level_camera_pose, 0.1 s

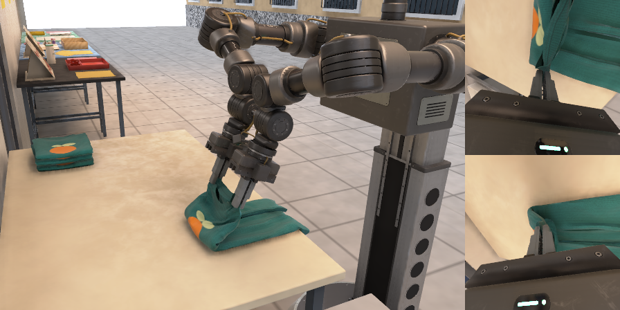R -40 469 1021, -37 91 -17, 83 41 38, 4. L 21 469 889, -37 91 -17, 83 40 38, 4. Base. Camera 583, 0 36 93, 100 -1 0
R490617505463591483583541538004 L505617472463591483583540538004 B500500500

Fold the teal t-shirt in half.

R490617505463591483583541538000 L505617472463591483583541538000
